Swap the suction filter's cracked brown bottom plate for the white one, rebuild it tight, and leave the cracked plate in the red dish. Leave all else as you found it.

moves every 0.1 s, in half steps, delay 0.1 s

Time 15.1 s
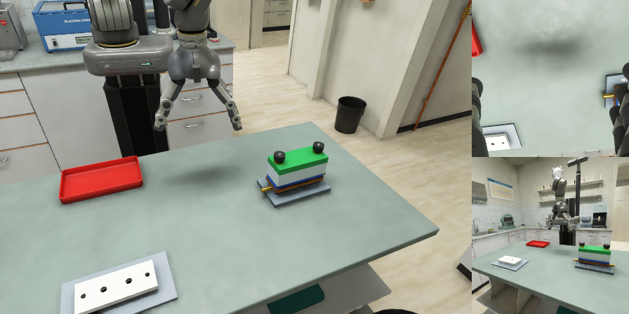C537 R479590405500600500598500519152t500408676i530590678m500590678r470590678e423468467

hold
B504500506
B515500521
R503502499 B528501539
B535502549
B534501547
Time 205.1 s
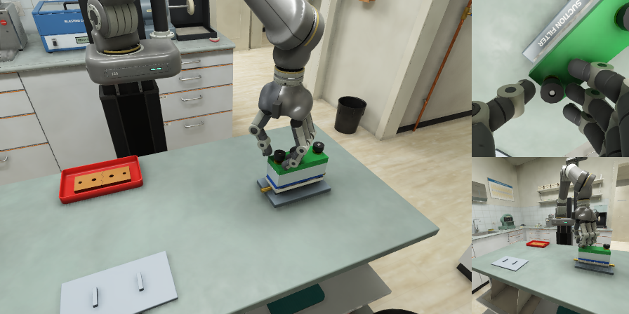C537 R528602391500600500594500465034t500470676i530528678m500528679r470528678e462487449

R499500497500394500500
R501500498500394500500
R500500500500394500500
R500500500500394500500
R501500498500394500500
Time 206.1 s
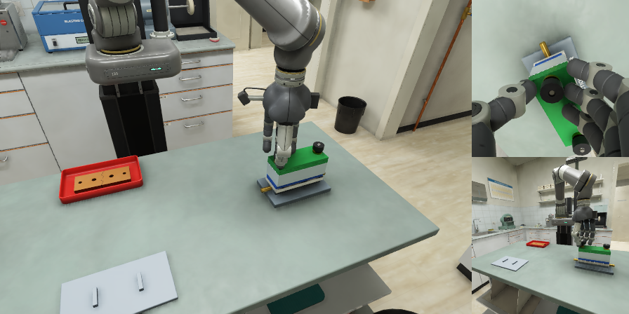C537 R528602391500600500504500600029t500473676i530525678m500525679r470525678e453489437

Rt500502499i500499500m500497499r500499500
R500500500t500509497i500496499m500493498r500496499
Rt500516493i500494497m500489496r500493497
R500500500500504500500t500517493i500493497m500489496
R499500502500518500500t500516494i500494498m500487496r500494498
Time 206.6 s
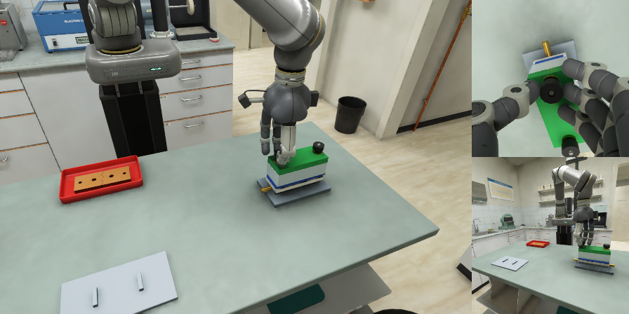C537 R528603391500600500493500600023t500477675i530520677m500524678r470520677e452490436

R499498502500536500500t500514495
R498498503500558500500t500513495
R500498504500576500500t500512496i500500501r500500501
R500498504500592500500t500511496i500501501m500487497r500501501
R500498504500604500500t500510497i500502501r500502501e523492527
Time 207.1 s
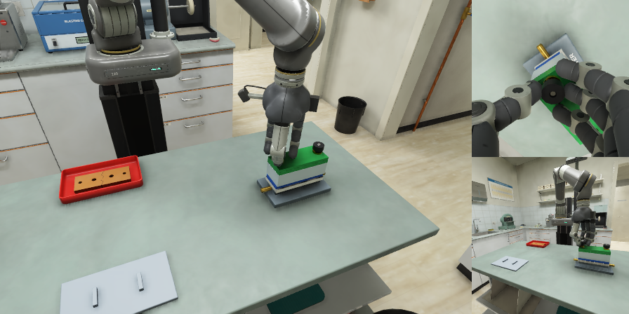C537 R528603390500600500535500594022t500479675i530514675m500525678r470514675e454489439

R500500504500608500500t500509497m500489497
R501500503500608500500t500507498i500502501m500490498r500502501
R501500503500608500500t500507498i500502501m500491498r500502501
R501500503500608500500t500506498i500502501m500492498r500503501
R501500503500608500500t500505498i500502500
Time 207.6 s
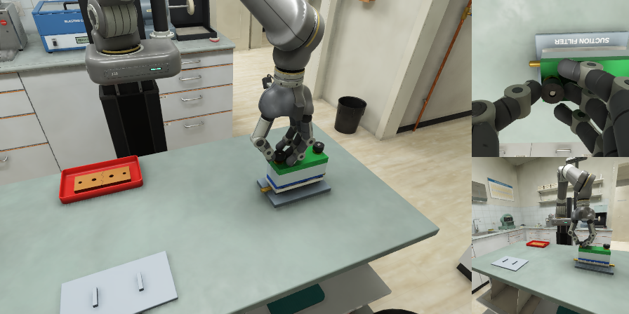C537 R528603391500600500598500520023t500478675i530517677m500524679r470516677e460487445

R501500503500608500500t500504498i500502500m500493498r500502500
R502500501499608502500i500502500m500492498r500502500
R502500501499608502500t500505498r500501500
R502500501500608500500t500508498i500499500m500491498r500499500
R500500500500606500500t500510496i500498499m500490497r500497499
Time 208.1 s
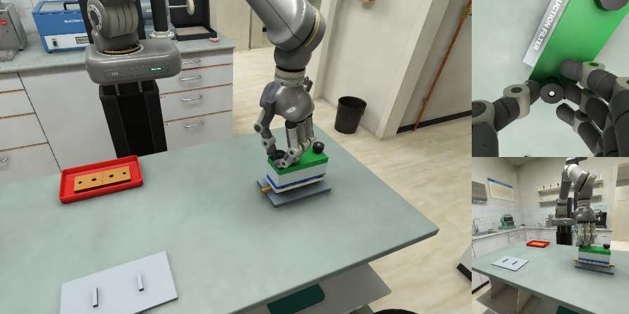C537 R528603391500600500567500426023t500477675i530519677m500524679r470519677e466487452

R500500500500606500500t500511496i500497499m500489497
R500500500500608500500
R500500500500608500500t500510497e529510530
R501500498500606500500t500509497
R501500498500606500500t500508497
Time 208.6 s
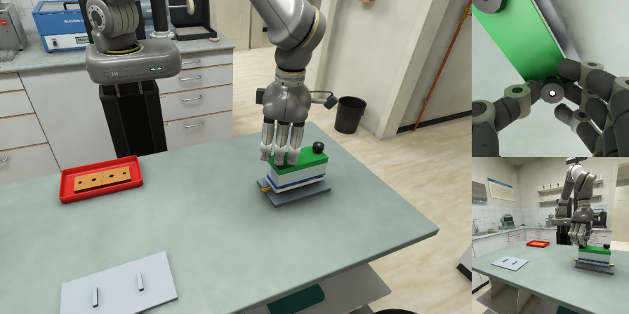C537 R529603392500600500470500405023t500478675i530517676m500524679r470517676e472489459

R498500499500608500500i500500501m500489497
R498500499500608500500t500507498i500501501r500501501
R498500499500608500500m500490497
R498500499500606500500t500507498
R498500499500604500500t500507498i500501500m500491498
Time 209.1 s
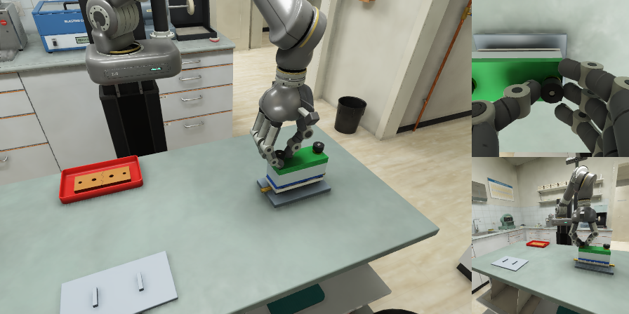C537 R529603391500600500403500477023t500478676i530517677m500524679r470518677e479493466

R498502499500596500500t500506498m500492498r500501500
R500500500500584500500t500504499m500494499
R500500500500564500500t500501499m500498499r500501500
R499500502500542500500t500499500m500501500
R499502502500506500500t500498500i500502500m500502500r500502500
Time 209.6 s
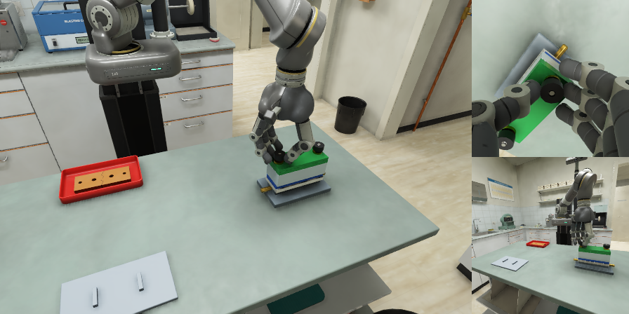C537 R529603391500600500418500558024t500477676i530518677m500524679r470519677e485498472

R500500500500472500500t500497500i500503500m500503500r500503500
R498500499500444500500t500496500i500505500m500504500r500505500
R498500499500424500500t500494500i500507501r500507501
R499498502500408500500t500496500i500507501m500501499r500506501
R501498503500396500500
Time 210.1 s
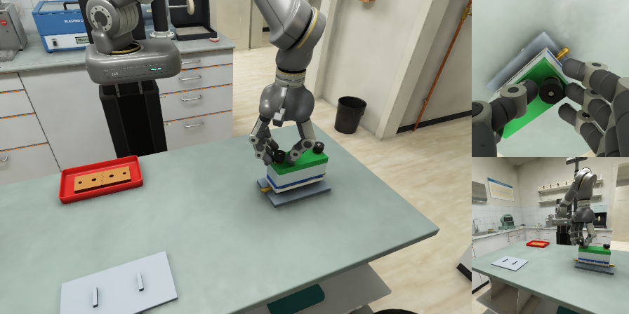C537 R529603391500600500404500529032t500473676i530522677m500528679r470523677e483496470

R499500502500392500500r500503500
R500500500500392500500
R500498500500394500500i500501500r500501500
R499498502500394500500
R497500501500394500500
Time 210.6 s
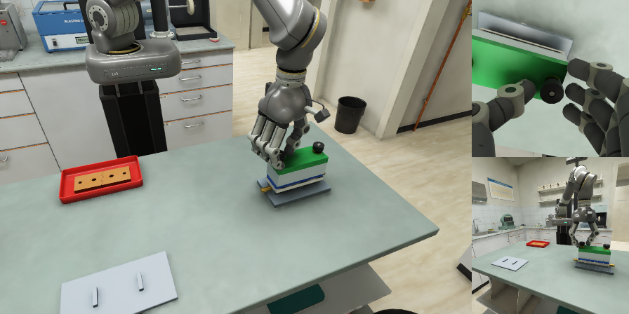C537 R529603391500600500425500434034t500470676i530527678m500528678r470528678e476491463

R497500501500394500500
R497500501500394500500e480492479
R500498500502392501500
R499500502502392501500
R497500498501394498500
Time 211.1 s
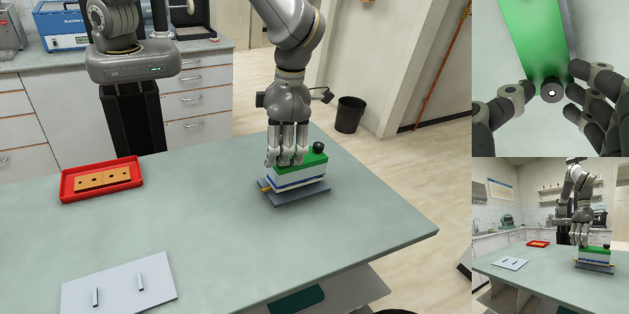C537 R528603392500600500519500402034t500470676i530528678m500528678r470528678e469488456

R497500498501394498500
R498498499500392500500
R500500500500392500500
R501500498500394500500
R499500497500394500500
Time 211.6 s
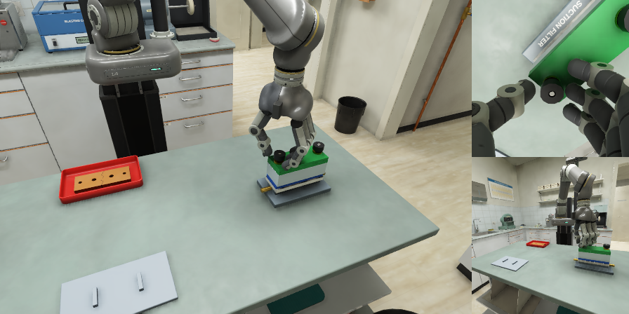C537 R528603391500600500594500466034t500470676i530528678m500528678r470528678e462487449

R498500499500394500500
R500500500500394500500
R501500498500392500500
R501500498500392500500
R500500500500396500500
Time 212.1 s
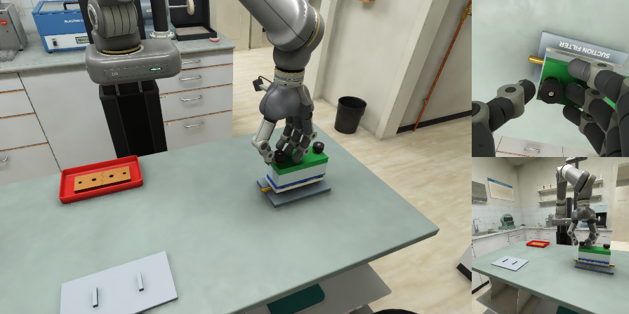C537 R528603391500600500577500563034t500470676i530528678m500528678r470528678e457488442

R500500500500404500500
R501500498500416500500t500504500i500496500m500496500r500496500e494506487
R501500498500436500500t500505500m500495500
R502500501500456500500t500505500i500496500m500495500r500495500
R499500502500476500500t500505500i500496500m500495500r500495500
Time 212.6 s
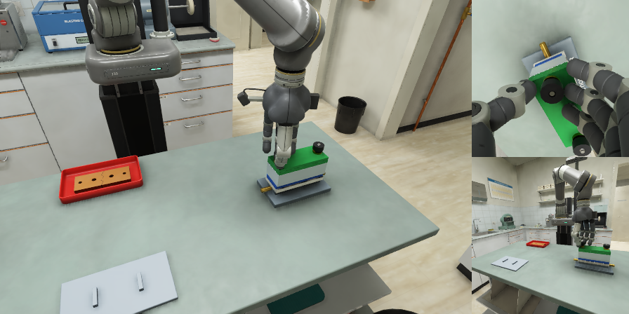C537 R528603391500600500504500600030t500472676i530525678m500526678r470526678e453489437

Rt500501500i500501500m500499500r500501500
Rt500507497i500498499m500496498r500498499
Rt500515494i500494498m500492497r500494498
Rt500521491i500490497m500488496r500490497
Ri500491497m500488496r500491497
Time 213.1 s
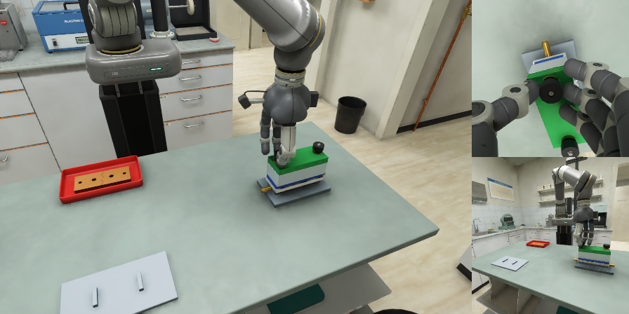C537 R528603391500600500493500600024t500477675i530522677m500524678r470522677e453490437

R499498502500510500500m500487496r500495498
R498498503500526500500t500517494i500497500m500484496r500497500
R498498503500548500500t500514495m500485496
R500498504500568500500t500513495i500500501r500500501
R499498506499584502500t500511496i500502501m500488497r500502501
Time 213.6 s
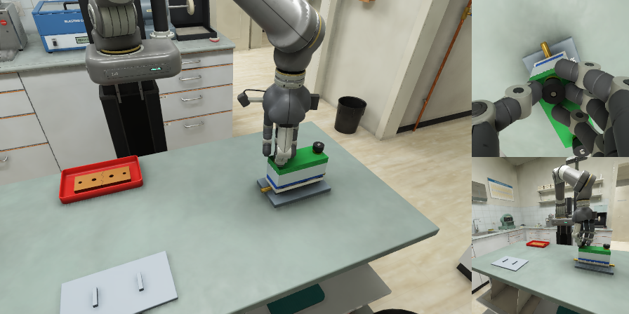C537 R528603390500600500513500599022t500480675i530513675m500525678r470513675e454489437

R499498506499598502500t500508497i500503501m500490497r500504501
R500500504500606500500t500506498i500504501m500491498r500504501
R500500504500610500500t500504499i500504501m500492498r500504501
R500500504500610500500r500503501
R502500504500608500500m500490498
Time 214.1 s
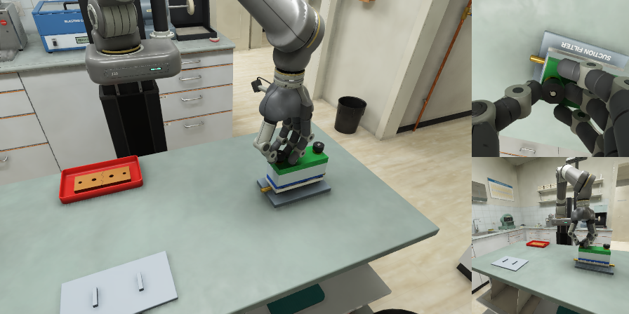C537 R528603391500600500587500549023t500479675i530516676m500525678r470516676e458488443

R502500504500608500500t500506498
R501500503499606502500
R501500503499606502500
R501500503500608500500t500506498
R502500501500608500500
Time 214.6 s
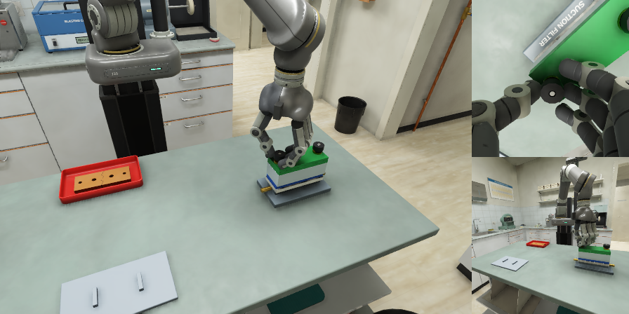C537 R528603391500600500587500450023t500478676i530518677m500524679r470518677e464487450

R502500501500606500500
R502500501500606500500t500505498
R502500501500608500500e528506532
R500500500499608502500
R502500501499606502500
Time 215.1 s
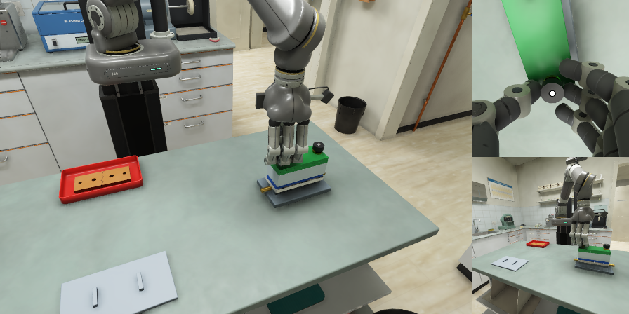C537 R528603391500600501501501400023t500478676i530518677m500524679r470518677e470488457

R501500498500606500500
R501500498500606500500
R500500500500608500500
R500500500500608500500t500507498r500499500
R498500499500608500500
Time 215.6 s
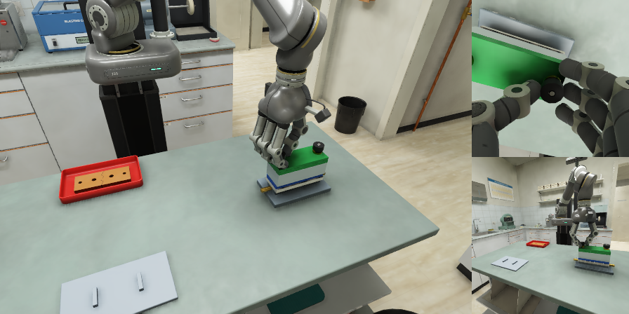C537 R529603391500600500414500448023t500477676i530518677m500524679r470518677e477491464

R499500497499606502500
R499500497499600502500
R498500499500590500500
R498500499498574499500t500503499m500496499
R498500499500556500500t500499500m500499500
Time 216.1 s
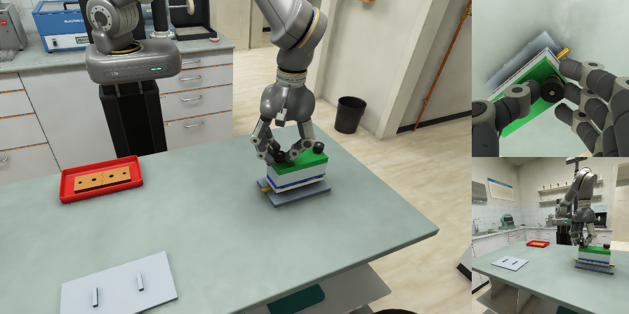C537 R529603391500600500409500542023t500478676i530518677m500524679r470517677e484497470

Rt500498500i500502500m500501500r500502500
R498500499500488500500t500497500i500503500m500503500r500503500
R498500499500456500500t500496500i500505500m500504500r500505500
R497500501500432500500t500494500i500506501m500506500r500508501
R501500503500414500500i500506501m500503499r500507501
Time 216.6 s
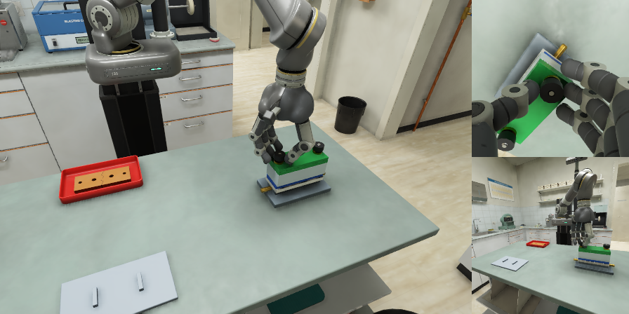C537 R529603391500600500413500550028t500475676i530520677m500526679r470520677e484497471

R500500500500402500500i500505501m500501499r500506501
R501500503500396500500
R499498502500394500500i500502501m500499500
R499498502500392500500
R500498500501392498500i500501500
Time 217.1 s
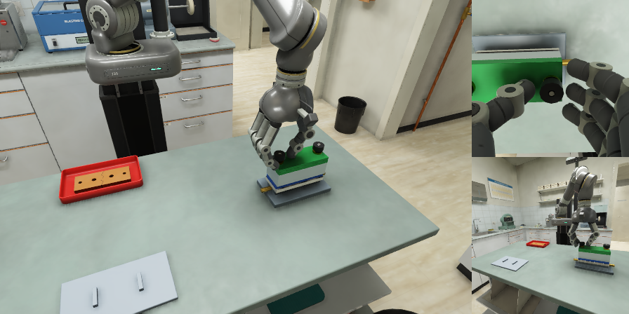C537 R529603391499600500408499460035t500470676i530527678m500529678r470527678e478492465

R499500502501394498500
R497500501500394500500
R497500501500392500500e482492480
R498498499500394500500
R498500499500394500500
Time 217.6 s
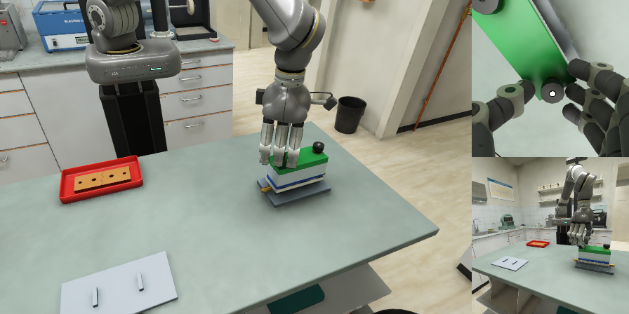C537 R528603392500600500488500401035t500470676i530528678m500528678r470527678e471488458

R498500499500394500500
R498500499502394501500
R498500499502392501500
R498500499500392500500
R498498499500394500500
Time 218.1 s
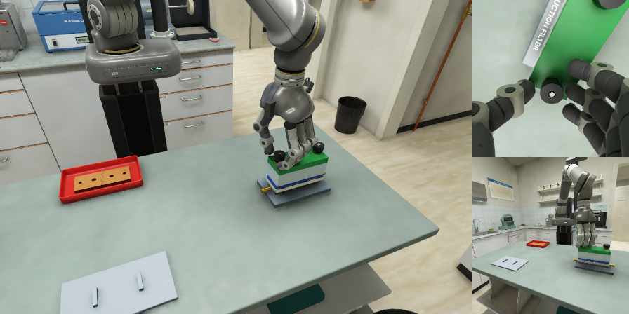C537 R528603391500600500579500439035t500470676i530528678m500528678r470527678e465487451

R498498499500394500500
R501500498500394500500
R501502498500394500500
R499500497500394500500
R498500499502392501500
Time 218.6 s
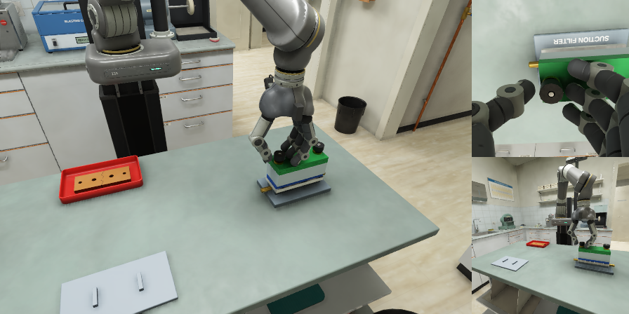C537 R528603391500600500593500537035t500470676i530528678m500528678r470527678e459487444

R500500500502392501500
R503500499500400500500
R503500499500410500500
R500500500500426500500t500505500i500496500m500495500r500495500
R500500500500446500500
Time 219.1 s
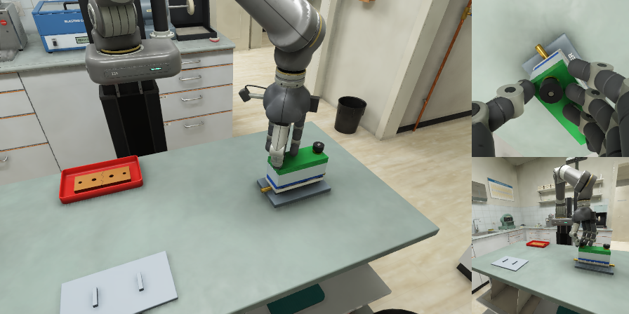C537 R528603391500600500522500598035t500470676i530528678m500528678r470527678e454489438

R500500500500466500500t500505500i500496500m500495500
R500500500500486500500t500505500i500496500m500495500r500496500
Rt500501500i500501500m500499500r500500501
Rt500506498i500498499m500496499r500498499
Rt500511496i500495499m500493498r500495498
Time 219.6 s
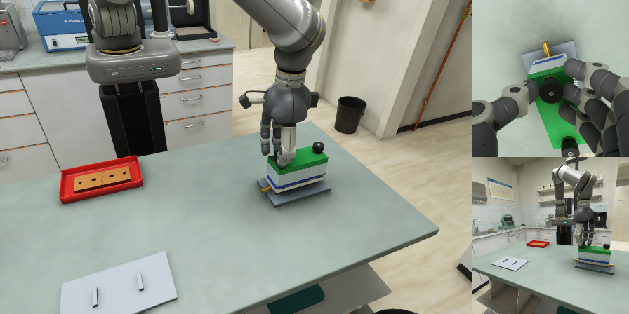C537 R528603391500600500493500600025t500476676i530523678m500524679r470522678e453490436

R500500500500510500500t500514494i500493498m500492497r500493497
R500500500500526500500t500514494i500494498m500491497r500494498
R499498502500546500500t500512495
R498498503500566500500t500512496i500497500m500488497r500497500
R498498503500584500500i500498500
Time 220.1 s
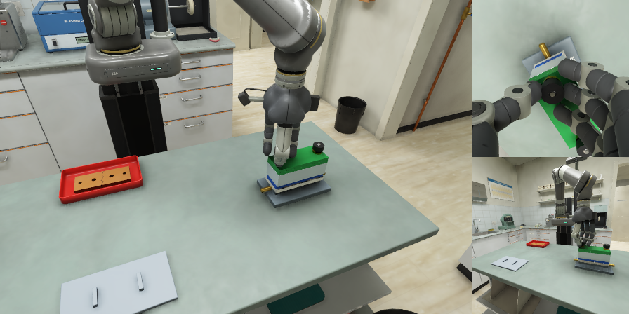C537 R528603390500600500520500598021t500479674i530517675m500524678r470515676e453490437

R498498503500598500500t500511496
R498498503500606500500e521490528
R500498504498608499500t500509497i500501500m500490497
R501500503498610499500t500507498i500501501m500491498r500501501
R501498503500610500500t500506499i500502501m500492498r500502501
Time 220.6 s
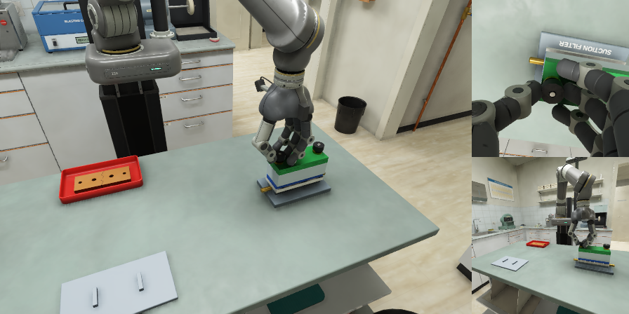C537 R528603391500600500592500540021t500479675i530515676m500524678r470514676e458488443

R501498503500608500500t500505499i500502501
R501500503500606500500t500504499i500502501m500493498r500502501
R501500503500606500500t500503499i500503501r500503501
R501500503500606500500t500502500m500494499
R502500501500608500500t500501500i500503501m500495499r500503501
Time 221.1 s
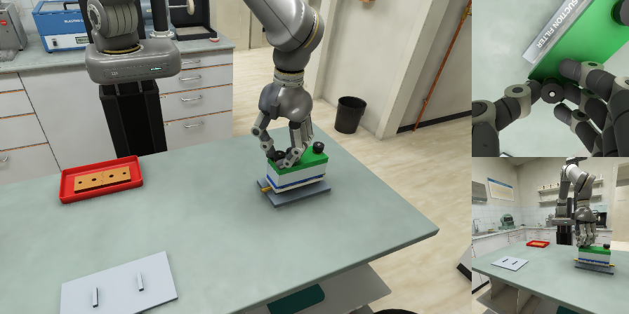C537 R528603391500600500581500441022t500478676i530518677m500524679r470517677e463487450

R502500501500608500500t500501500
R500500500500606500500t500501499r500502500
R500500500500608500500m500496499
R500502500500608500500t500500499i500501500
R502502501500606500500t500501500m500495499e529512530
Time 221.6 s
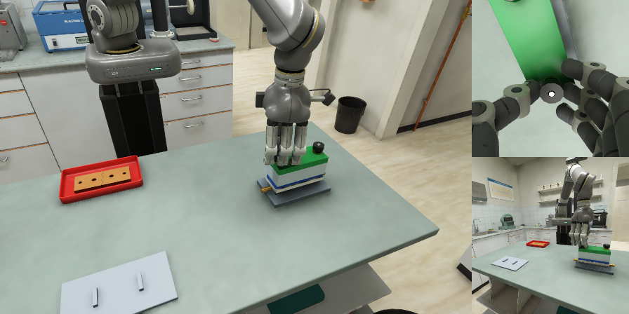C537 R529603391500600500490500400023t500477676i530520678m500523679r470519678e470488456

R502500501500606500500t500504499i500499499m500494498r500499500
R502500501500606500500t500507498i500497499m500493498r500497499
R500500500500608500500t500507498
R500500500500608500500
R500500500500606500500t500505499
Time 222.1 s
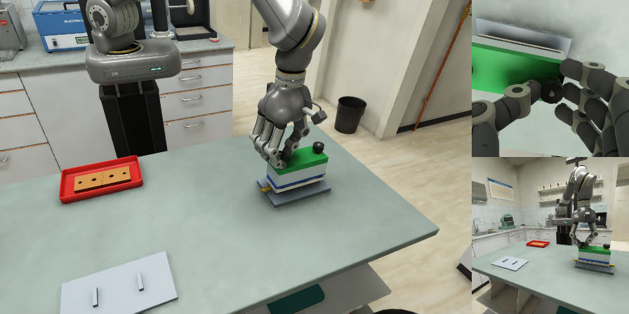C537 R529603391500600500409500457022t500478676i530519677m500523679r470517677e477491464

R498500499500606500500t500504499
R498500499500602500500t500503499i500501500m500494498r500501500
R500500500500592500500t500503499
R500500500500574500500t500501499m500497499
R498500499500554500500t500501500i500499500m500500501r500499500
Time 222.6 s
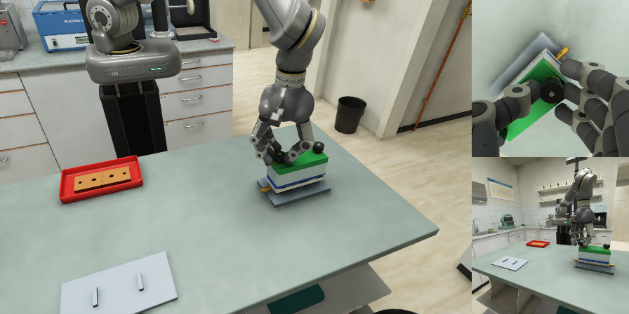C537 R529603391500600500413500549022t500478676i530519677m500523679r470517677e484497471

Rt500499500i500501500m500502500r500501500
R499500502500488500500t500497500i500503500m500503500r500503500
R500500500500456500500t500496500i500505500m500504499r500505500
R500500500500432500500t500493500i500507501m500505500r500508501
R500498500500416500500i500506501m500503500r500507501
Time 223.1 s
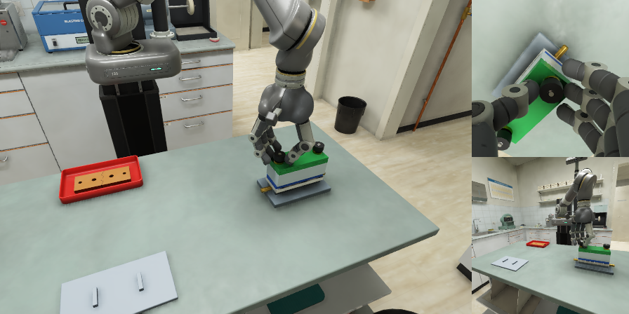C537 R529604391500600500410500544029t500475676i530522677m500527679r470520677e484497471

R497498501500402500500m500501500r500506501
R499500502500394500500i500503500m500500499
R499500502500394500500
R500498500500394500500i500501500
R499498502500392500500r500501500
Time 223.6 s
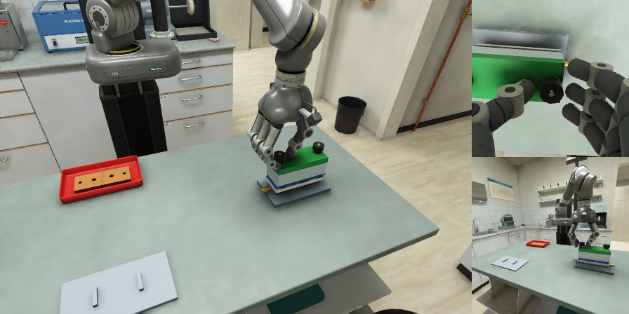C537 R529604391500600500413500451035t500470676i530528678m500528678r470527678e478492464

R499500502500392500500
R497500501500394500500
R497500501500394500500
R498498499500394500500e480494479
R498500499502394501500
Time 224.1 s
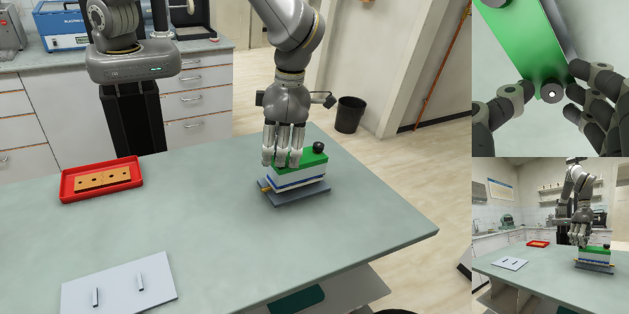C537 R528603391500600499498499400035t500469676i530528678m500528678r470528678e470488457

R497500501502394501500
R498500499500392500500
R498500499500392500500
R498500499500394500500
R499500497500394500500
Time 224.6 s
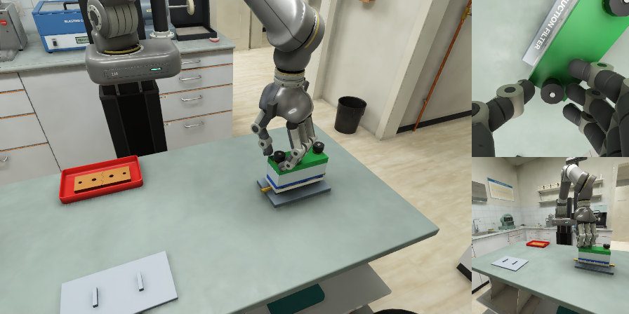C537 R528603391500600500585500447035t500469676i530528678m500528678r470528678e464487451

R499500497500394500500
R500500500502394501500
R500500500502392501500
R499500497500392500500
R499500497500394500500
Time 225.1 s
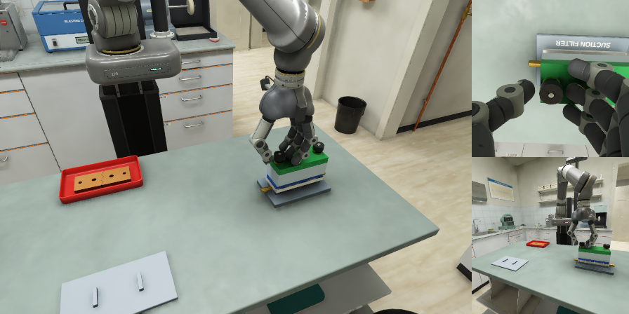C537 R528603391500600500589500546035t500469676i530528678m500528678r470528678e458488443

R500500500500394500500
R503500499500400500500
R501498498500410500500
R500498500500426500500t500506500i500495500m500495500r500496500
R500500500500444500500
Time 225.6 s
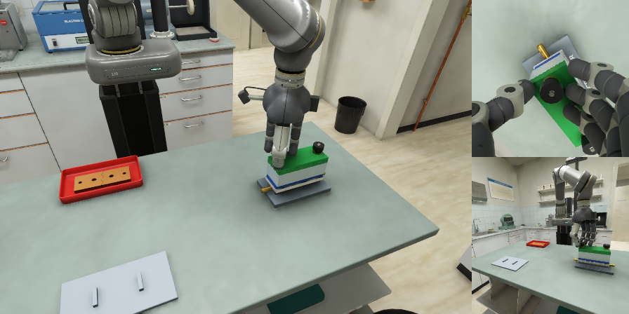C537 R528603390500600500515500599035t500470676i530528678m500528678r470528678e453490437

R502502501500466500500r500496500
R500500500500486500500t500506500i500495500m500495500r500496500
Ri500495500m500501500r500496500
Ri500496500m500501500r500496500
R500500500t500505498i500499499m500497499r500499499
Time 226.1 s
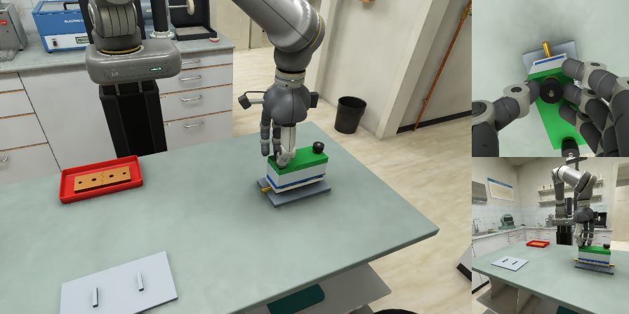C537 R528603391500600499493501600024t500477676i530520678m500524678r470522678e452490436

R499500502502510501500t500512495i500496498m500492498r500496498
R499500502500526500500t500518492i500493497m500489497r500493497
R499500502500546500500t500516493i500495498r500494498
R498498503500568500500t500515494i500496499m500489497e515492518
R500500504500586500500t500514495r500498500
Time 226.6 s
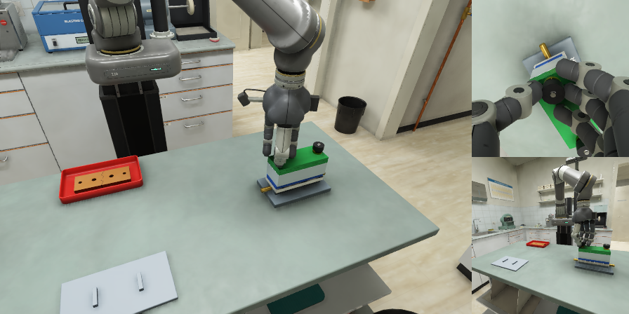C537 R528604390500600500520500598021t500480675i530514675m500524678r470515675e453490437

R500498504500598500500t500513495
R500498504500604500500t500512495
R501500505500606500500t500511496i500501500m500489497r500501500
R501498505498608499500t500509497i500502501r500502501
R502498504498608499500t500508497m500490498
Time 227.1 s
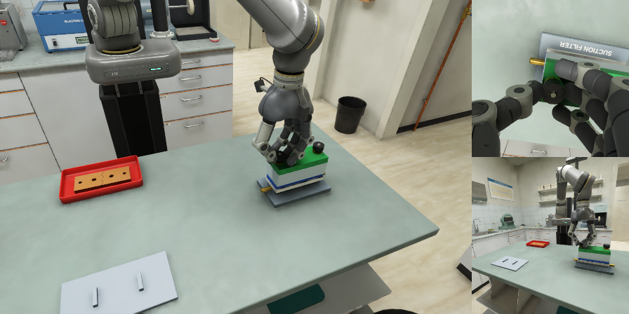C537 R528604391500600500591500541021t500480675i530513675m500524678r470514675e458488442

R502500504500606500500i500502501r500502501
R503500502500606500500m500491498
R503500502500608500500t500507498
R502500501500608500500i500501501m500492498r500502501
R502500501500606500500t500507498
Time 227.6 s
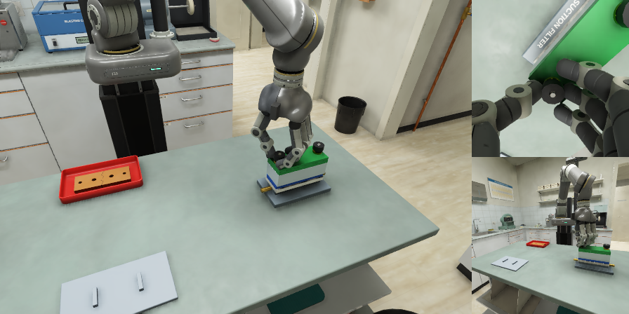C537 R528604391500600500582500443021t500479675i530515676m500524678r470516676e463487449

R502500501500606500500t500507498e529504530
R503500499500606500500t500506498i500501500m500493498
R503500499499606502500t500505498r500501500
R501500498500606500500t500504498i500502500m500494498
R501500498500606500500r500502500
